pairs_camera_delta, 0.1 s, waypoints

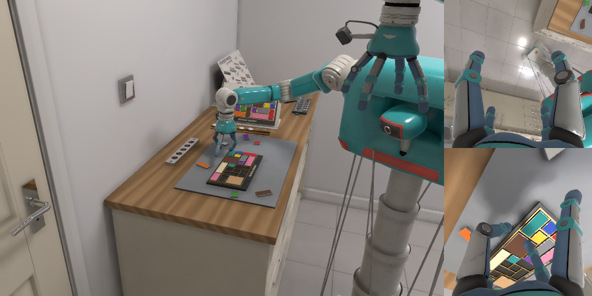R 14 -2 1483, -2 90 43, 92 19 -35, 32, tips 0 -23 123, 89 0 115, 0 22 123, -93 0 111. L 295 -95 662, -2 90 43, -69 -32 65, 126, tips 0 73 123, 73 0 123, 0 -73 123, -73 0 123. Base. Camera 695, 2 -90 -43

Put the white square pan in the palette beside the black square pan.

R: position x=-1 y=-30 z=+63 rotation rx=-0.2 ry=+5.6 rz=+2.6 grip=-1 thumb thumb_x=+0 thumb_y=+1 thumb_z=+0 index index_x=+4 index_y=+0 index_z=-3 middle middle_x=+0 middle_y=+0 middle_z=+0 ring ring_x=-3 ring_y=+0 ring_z=-3 | L: position x=+0 y=+0 z=+0 | base forward=-1 left=+0 turn_left=+0.0
